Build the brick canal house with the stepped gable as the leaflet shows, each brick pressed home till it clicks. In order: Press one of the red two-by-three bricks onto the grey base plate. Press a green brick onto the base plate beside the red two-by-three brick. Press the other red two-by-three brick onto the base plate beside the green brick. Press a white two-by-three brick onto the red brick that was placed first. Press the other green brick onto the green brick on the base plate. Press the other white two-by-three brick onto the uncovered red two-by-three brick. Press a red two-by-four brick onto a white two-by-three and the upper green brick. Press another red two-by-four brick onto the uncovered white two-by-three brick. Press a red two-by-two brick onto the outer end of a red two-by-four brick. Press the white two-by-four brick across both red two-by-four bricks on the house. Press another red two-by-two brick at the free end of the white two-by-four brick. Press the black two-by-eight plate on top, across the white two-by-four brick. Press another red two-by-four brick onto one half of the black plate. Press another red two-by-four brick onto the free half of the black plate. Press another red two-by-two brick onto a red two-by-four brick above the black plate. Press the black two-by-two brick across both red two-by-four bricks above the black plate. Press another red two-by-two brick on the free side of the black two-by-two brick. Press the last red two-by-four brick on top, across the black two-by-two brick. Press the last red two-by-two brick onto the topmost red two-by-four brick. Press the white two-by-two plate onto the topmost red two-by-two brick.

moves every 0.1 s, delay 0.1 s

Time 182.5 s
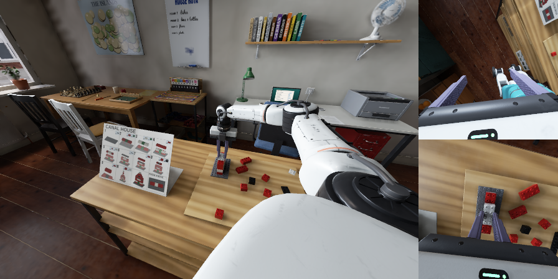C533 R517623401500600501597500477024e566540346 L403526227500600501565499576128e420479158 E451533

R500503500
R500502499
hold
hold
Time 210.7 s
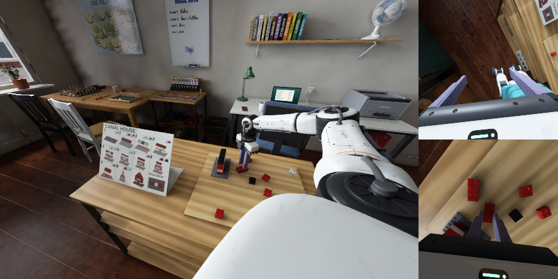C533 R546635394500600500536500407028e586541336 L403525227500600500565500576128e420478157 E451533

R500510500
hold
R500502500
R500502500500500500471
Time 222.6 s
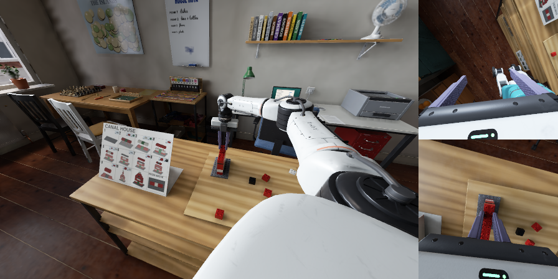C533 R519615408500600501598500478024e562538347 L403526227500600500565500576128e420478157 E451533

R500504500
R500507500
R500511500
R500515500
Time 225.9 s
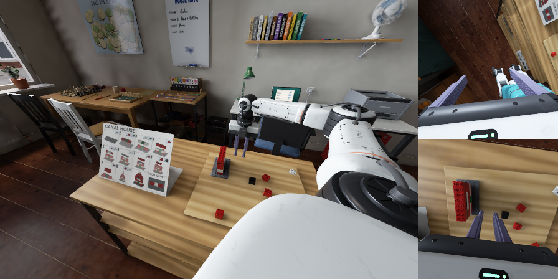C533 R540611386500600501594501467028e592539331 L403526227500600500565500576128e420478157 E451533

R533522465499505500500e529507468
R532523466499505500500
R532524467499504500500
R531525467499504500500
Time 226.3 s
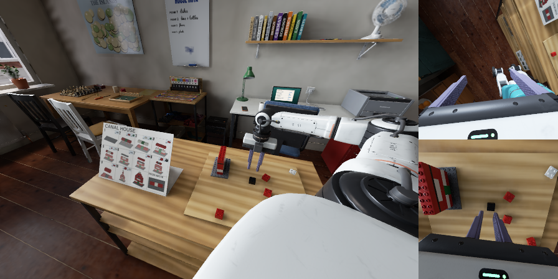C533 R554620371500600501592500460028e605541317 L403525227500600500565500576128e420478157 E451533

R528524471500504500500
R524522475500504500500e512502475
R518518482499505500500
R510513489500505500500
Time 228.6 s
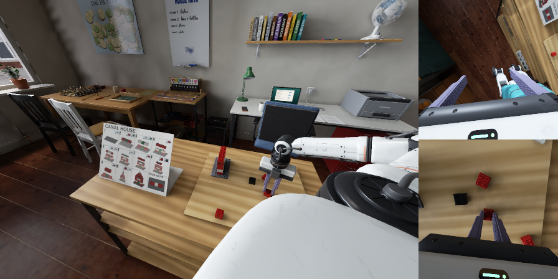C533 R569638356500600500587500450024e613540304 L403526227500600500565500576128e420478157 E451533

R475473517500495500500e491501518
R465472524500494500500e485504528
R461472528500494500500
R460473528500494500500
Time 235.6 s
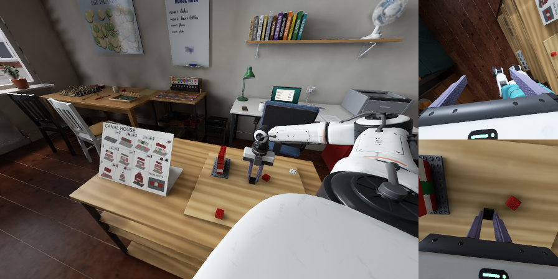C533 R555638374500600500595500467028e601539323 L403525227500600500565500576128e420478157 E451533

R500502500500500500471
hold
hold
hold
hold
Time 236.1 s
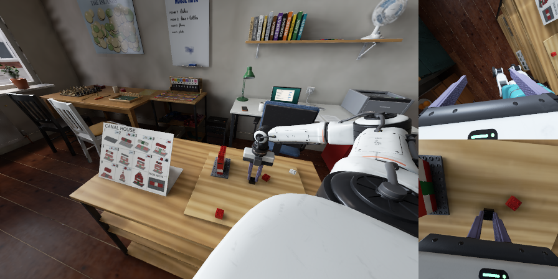C533 R555638374500600500595500467024e601539323 L403525227500600500565500576128e420478157 E451533

hold
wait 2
R499490501500499500500
R497477503
R489466508500498500500
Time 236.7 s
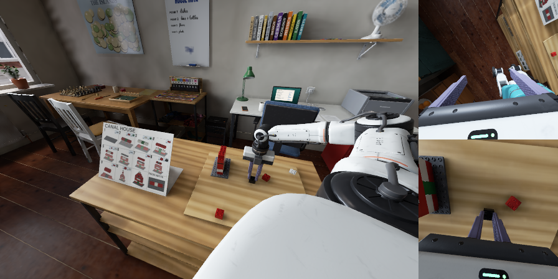C533 R555633374500600501595500468024e602539322 L403525227500600500565500576128e420478157 E451533

R481461513499497500500
R475462517
R473465520500498500500
R471467521500498500500
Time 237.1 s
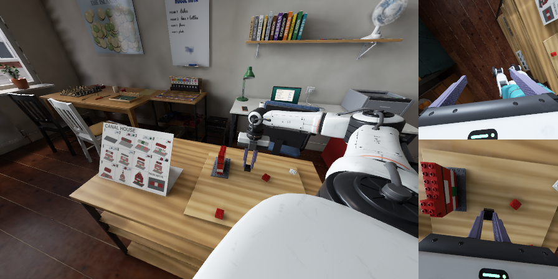C533 R545617381500600500596500472024e596539327 L403525227500600500565500576128e420478157 E451533

R469469522500498500500
R468472523500497500500
R467474524e467493522
R465478526501498500500e463490522 Le499498499
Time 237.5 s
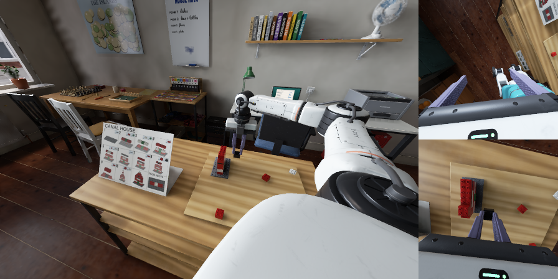C533 R533605390500600499597500475024e587538335 L403525227500600500565500576128e420478157 E451533

R465484526501498500500e460490520
R471498521501497500500
R479511515
R490518508501499500500
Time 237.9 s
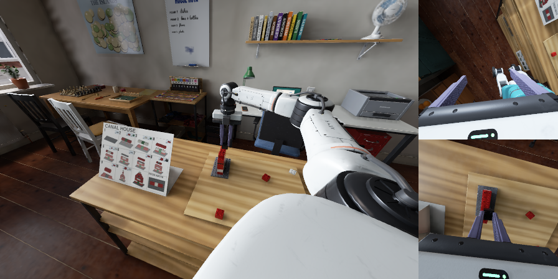C533 R519601399500600500598500478024e571535344 L403525227500600500565500576128e420478157 E451533

R497518503
R500512501
hold
hold
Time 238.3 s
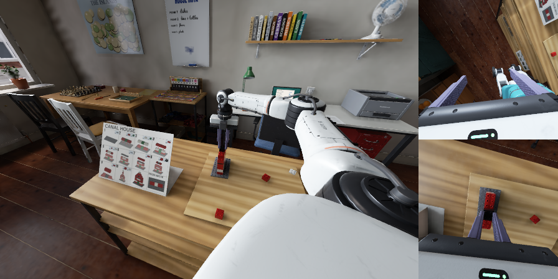C533 R517608401500600500598500479024e567536345 L403525227500600500565500576128e420478157 E451533

hold
R500501499
R499502498
R499503498
R500504499
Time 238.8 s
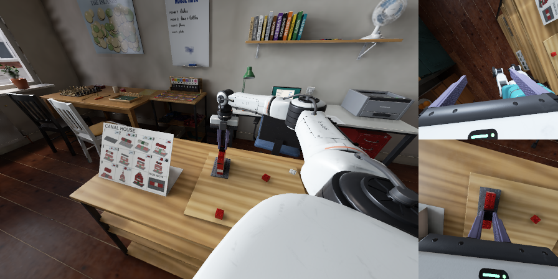C533 R517608400500600500598500479024e568536345 L403525227500600500565500576128e420478157 E451533

R500504499
R500503500
R500503500
R500504500
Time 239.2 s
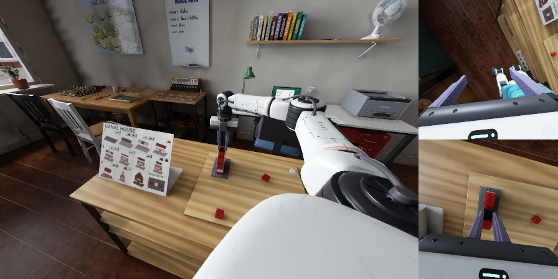C533 R517610400500600500598500479024e568537345 L403525227500600500565500576128e420478157 E451533

R500505500
R500507500
R500510500
R500512500
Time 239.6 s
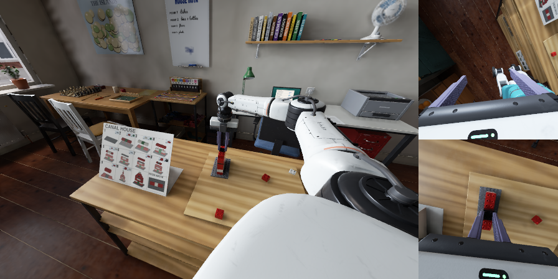C533 R517611401500600501598500479024e568537345 L403525227500600501565499576128e420478157 E451533

hold
hold
R500506500
R500503500
R500502500
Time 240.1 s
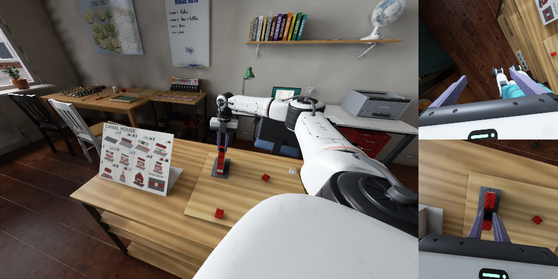C533 R517611401500600501598500479024e568537345 L403525227500600501565499576128e420478157 E451533

hold
hold
R500502500499500500516
hold
hold
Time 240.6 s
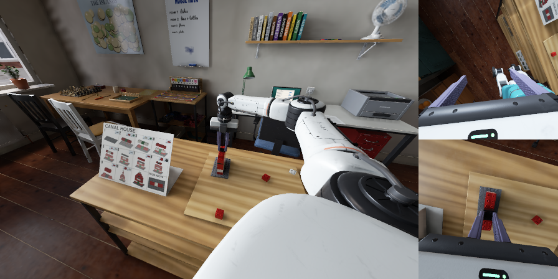C533 R517611400500600500598500479025e568537345 L403525227500600500565500576128e420478157 E451533

hold
hold
hold
R501495499
R501482500
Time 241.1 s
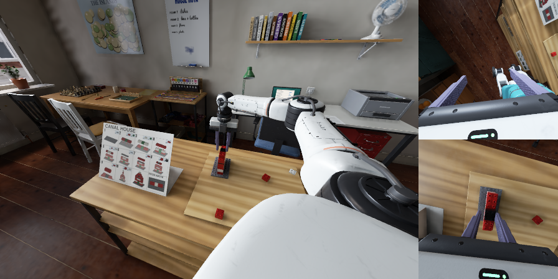C533 R517611401500600500598500479040e567537345 L403525227500600500565500576128e420478157 E451533

R510479497500502500488
R526491490500506500500
R540507485500510500500
R545517484500511500500
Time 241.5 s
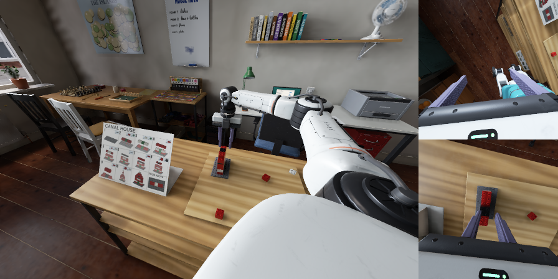C533 R525605398500600500596500473040e578537341 L403525227500600500565500576128e420478157 E451533

R546522483500511500500
R546523483500511500500
R546524483499511500500
R545525483499511500500
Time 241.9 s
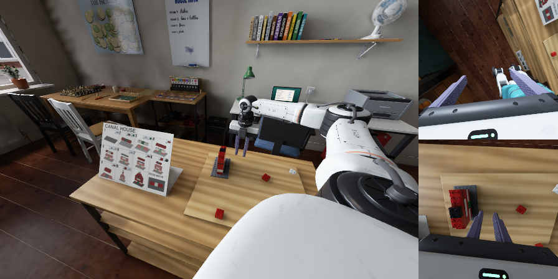C533 R542613391500600501591500459028e590539333 L403525227500600500565500576128e420478157 E451533

R545526483500511500500e525503475
R545526483500511500500e523503475
R541525485500511500500e518502477
R536523487500512500500e514501482
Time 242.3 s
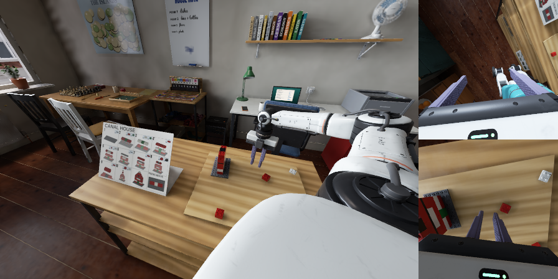C533 R564625383500600500582500442028e604539320 L403525227500600500565499576128e420478157 E451533

R527519490500512500500
R518514493500511500500
R510509496500508500500
R504504499
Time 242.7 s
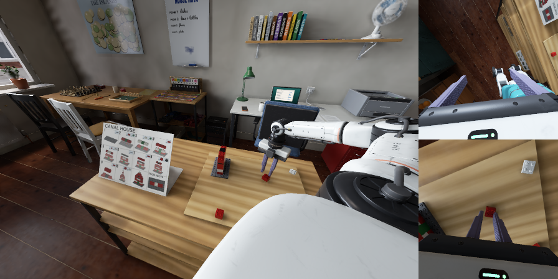C533 R574633379500600501572501430028e606539316 L403525227500600500565500576128e420478157 E451533

R501501500500501499500
hold
hold
R499504500
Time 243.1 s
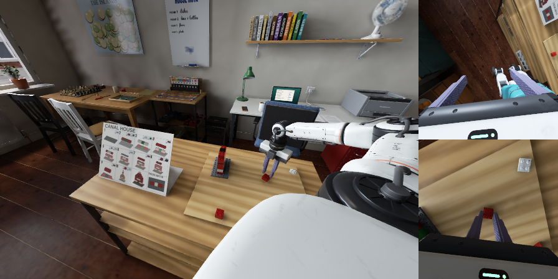C533 R575634379500600501569500428028e606539316 L403525227500600500565500576128e420478157 E451533

R498508499
R499510499
R500509500
R500506500
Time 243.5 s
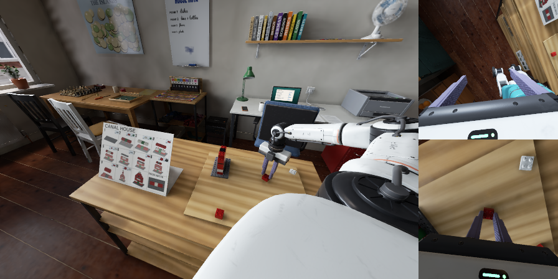C533 R575637379500600500569500428028e606539317 L403525227500600500565500576128e420478157 E451533

hold
R499502500500501500471
hold
hold
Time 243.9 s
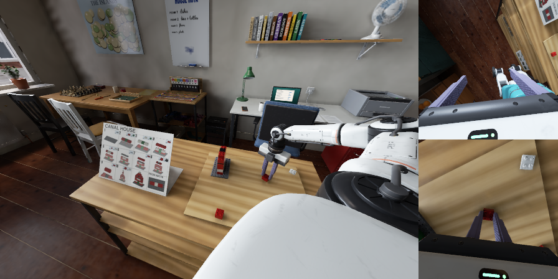C533 R575638379500600500569500427028e605539317 L403525227500600500565500576128e420478157 E451533

hold
hold
hold
R500502500500499501500
hold
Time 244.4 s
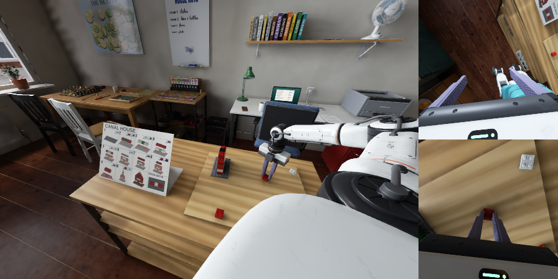C533 R575638379500600500569500427024e605539317 L403525227500600500565500576128e420478157 E451533

hold
R497490502500498500500
R494476504500494500500
R485466508500492500500
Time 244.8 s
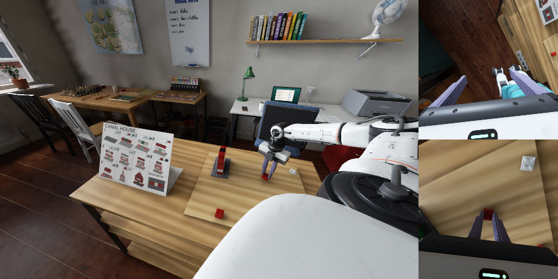C533 R574635379500600500571500429024e606539317 L403525227500600500565500576128e420478157 E451533

R475463513500491500500e492504509
R468465517499490500500
R465469519499489500500
R463472520500489500500
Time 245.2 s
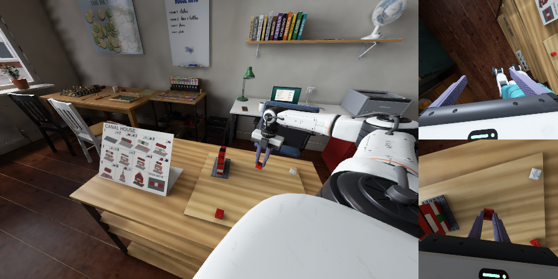C533 R561618386500600500582500442024e600540323 L403525227500600500565500576128e420478157 E451533

R462473521501490500500
R461475521500490500500
R460477521500490500500
R459479522500490500500
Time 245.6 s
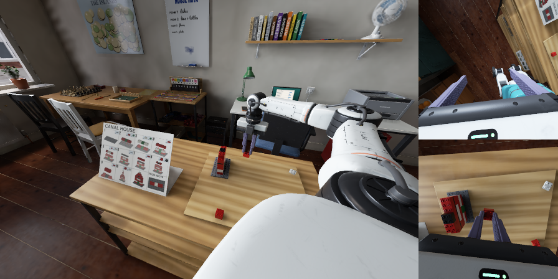C533 R544607395500600500590500456024e588538334 L403525227500600500565500576128e420478157 E451533

R459481523501490500500
R458484523501489500500
R459490523501489500500e456493519
R466501519501490500500e462494514
